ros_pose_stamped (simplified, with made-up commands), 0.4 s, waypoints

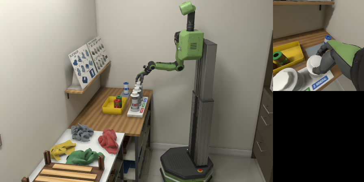R 445 -292 213, 33 31 -89, 46 -88 -14, 50, tips 14 12 124, 24 71 126, 7 85 125, -10 40 66. Base. Camera 846 2257 1141, -14 -92 -37, -99 15 -1
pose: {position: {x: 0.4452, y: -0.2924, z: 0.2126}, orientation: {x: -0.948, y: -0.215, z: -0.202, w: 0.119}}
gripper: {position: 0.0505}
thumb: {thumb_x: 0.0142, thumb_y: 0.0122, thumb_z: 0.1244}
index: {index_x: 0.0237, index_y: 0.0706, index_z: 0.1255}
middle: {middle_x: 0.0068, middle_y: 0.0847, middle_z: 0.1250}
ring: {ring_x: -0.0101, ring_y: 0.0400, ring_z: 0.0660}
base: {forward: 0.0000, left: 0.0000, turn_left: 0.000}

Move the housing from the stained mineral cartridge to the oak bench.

pose: {position: {x: 0.4461, y: -0.2888, z: 0.2119}, orientation: {x: -0.908, y: -0.406, z: -0.094, w: 0.047}}
gripper: {position: 0.0251}
thumb: {thumb_x: 0.0184, thumb_y: 0.0646, thumb_z: 0.1051}
index: {index_x: 0.0208, index_y: 0.0485, index_z: 0.1177}
middle: {middle_x: 0.0052, middle_y: 0.0561, middle_z: 0.1163}
ring: {ring_x: -0.0101, ring_y: 0.0401, ring_z: 0.0607}
base: {forward: 0.0002, left: 0.0000, turn_left: 0.000}
